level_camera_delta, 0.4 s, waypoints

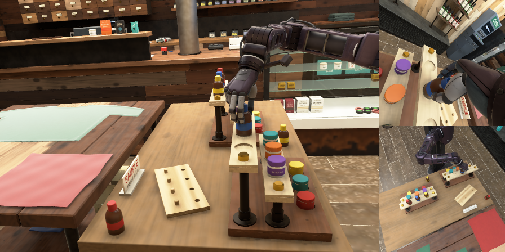R 118 253 735, -2 100 0, -64 -2 -77, 33, tips 12 14 104, 20 59 105, 5 60 105, -9 35 47, -18 35 42. Base. Camera 477, -2 34 94, 100 7 0

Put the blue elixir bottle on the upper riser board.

R500507500500500500485t502519496i499492498m500490497r500501499l500500500 B500500500
